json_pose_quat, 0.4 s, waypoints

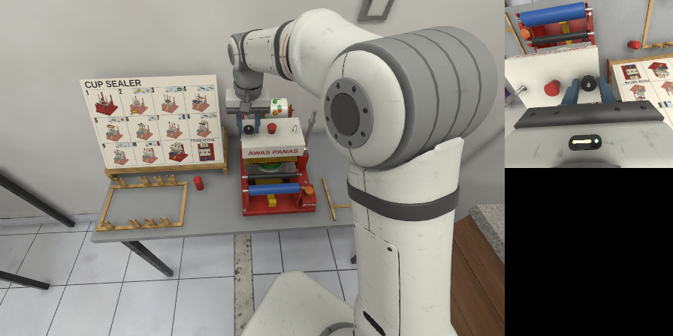R 371 492 267, 0 1 -100, -61 79 1, 36. Base. Head 36 53. Camera -17 194 736, 48 35 -80, 59 -81 0
{"arm": {"position": [0.371, 0.492, 0.267], "rotation": [0.003, -0.324, 0.946, 0.004], "gripper": 0.036}, "base": [0.000, 0.000, 0.000], "head": [0.633, 0.933]}

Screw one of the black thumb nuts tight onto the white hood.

{"arm": {"position": [0.371, 0.492, 0.266], "rotation": [0.003, -0.181, 0.983, 0.004], "gripper": 0.022}}
